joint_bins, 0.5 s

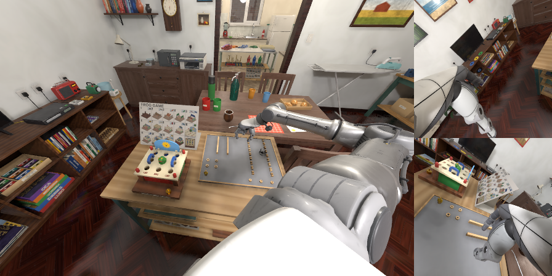R joints -33 77 21 111 92 -47 -22, 413 -608 179, 2 1 -100, 92 39 2, 30, tips 13 19 134, 17 83 136, 7 47 80, -11 44 72. L joints 119 128 -87 132 -86 84 -137, 352 418 493, -1 0 -100, -97 -26 1, 104, tips 9 10 133, 25 -112 135, 6 -113 135, -11 -113 131. Torso joints 794. Base. Head -42 42. Camera 113 -57 719, 55 -50 -67, -67 -74 0

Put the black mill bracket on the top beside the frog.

125 106 142 69 157 109 59 75 128 128 128 128 128 128 128 128 128 128 128 128 128 128 128 128 128 128 128 255 128 128 128 128 128 128 128 128 128 128 128 128 128 128 128 128 128 128
